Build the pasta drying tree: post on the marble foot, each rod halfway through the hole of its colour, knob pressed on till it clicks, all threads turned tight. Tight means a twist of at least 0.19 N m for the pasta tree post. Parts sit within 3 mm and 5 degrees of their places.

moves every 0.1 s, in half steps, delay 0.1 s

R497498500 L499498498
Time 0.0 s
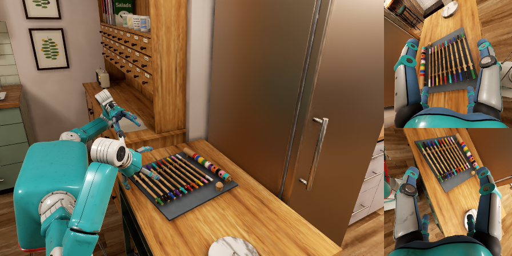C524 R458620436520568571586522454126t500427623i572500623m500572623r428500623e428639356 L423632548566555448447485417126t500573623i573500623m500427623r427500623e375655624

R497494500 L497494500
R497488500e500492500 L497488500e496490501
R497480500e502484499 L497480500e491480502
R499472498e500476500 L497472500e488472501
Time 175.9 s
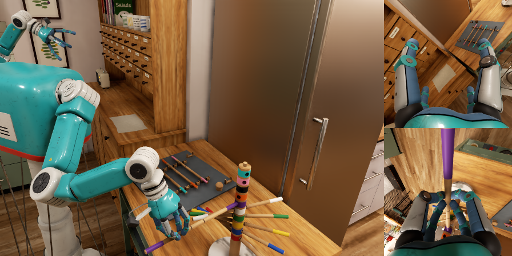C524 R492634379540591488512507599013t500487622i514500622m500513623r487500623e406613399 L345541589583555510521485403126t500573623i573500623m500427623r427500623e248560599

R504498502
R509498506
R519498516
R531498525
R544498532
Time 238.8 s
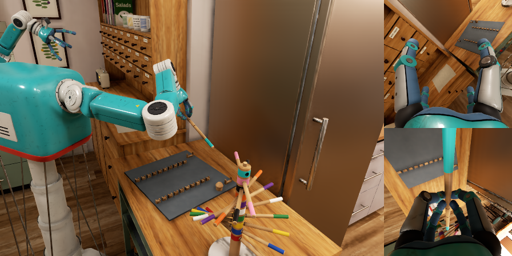C524 R497600503539591513586469459013t500487623i514500623m500513622r487500623e476573429 L345541589583555510521485403126t500573623i573500623m500427623r427500623e248560599

R579516412476520498500e481486467
R574520415476516498500i477500486r525500483e484480472
R560518426479512498500e487482475
R545514437484508499500e490494483
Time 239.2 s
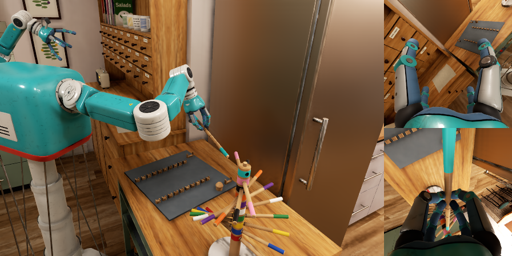C524 R514604484540591491579460454013t500487623i514500623m500513622r487500623e472570421 L345541589583555510521485403126t500573623i573500623m500427623r427500623e248560599

R528508457490504500500e493502488
R514502475e494502489
R504498489e496502495
hold
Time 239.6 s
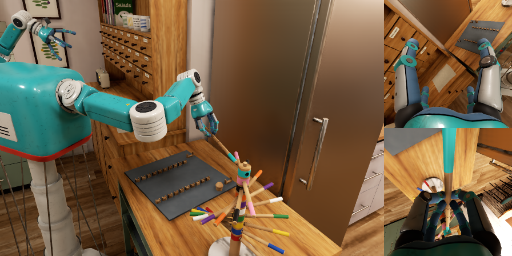C524 R519606475540590485578458454013t500487623i514500623m500513622r487500623e470570418 L345541589583555510521485403126t500573623i573500623m500427623r427500623e248560599

hold
hold
R501496492
R505496484
R506496481
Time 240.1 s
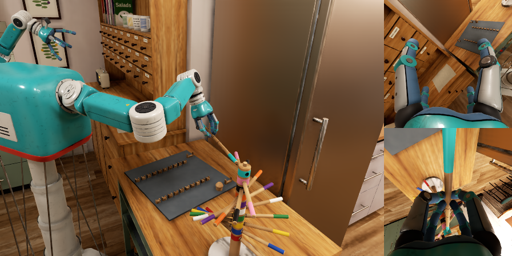C524 R519606474540590485578458454013t500487623i514500623m500513622r487500623e469571417 L345541589583555510521485403126t500573623i573500623m500427623r427500623e248560599

R506496481
R504498485t500516491i477501486m500476483r525501482
R502498489
hold
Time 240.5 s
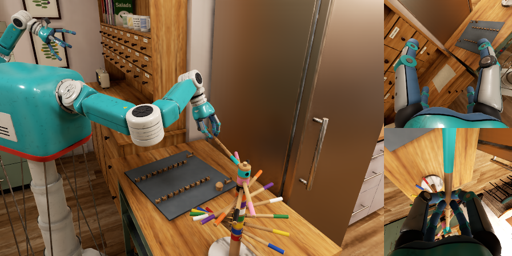C524 R520606471540590485578458454013t500487623i514500623m500513622r487500623e468572416 L345541589583555510521485403126t500573623i573500623m500427623r427500623e248560599

R500498497
hold
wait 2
R501498494
R502498489
